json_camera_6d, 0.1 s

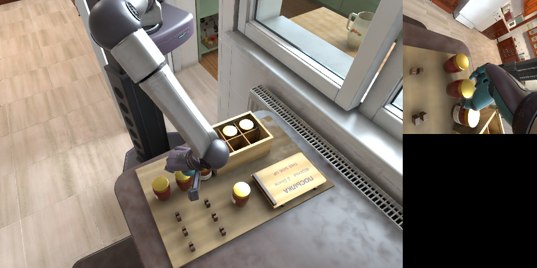R -59 125 855, 12 42 90, -95 -20 22, 38, tips 15 10 124, 15 84 126, 6 44 74, -10 40 66, -21 39 59. Base. Camera 817, -4 -65 -76
{"arm": {"position": [-0.059, 0.125, 0.855], "rotation": [-0.274, 0.885, -0.376, -0.954, -0.203, 0.219], "gripper": 0.038, "thumb": [0.015, 0.010, 0.124], "index": [0.015, 0.084, 0.126], "middle": [0.006, 0.044, 0.074], "ring": [-0.010, 0.040, 0.066], "little": [-0.021, 0.039, 0.059]}, "base": [0.000, 0.000, 0.000]}

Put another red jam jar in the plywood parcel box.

{"arm": {"position": [-0.058, 0.125, 0.855], "rotation": [-0.274, 0.885, -0.376, -0.954, -0.202, 0.219], "gripper": 0.030, "thumb": [0.015, 0.016, 0.124], "index": [0.015, 0.080, 0.126], "middle": [0.006, 0.044, 0.073], "ring": [-0.010, 0.040, 0.066], "little": [-0.021, 0.039, 0.059]}, "base": [0.000, 0.000, 0.000]}
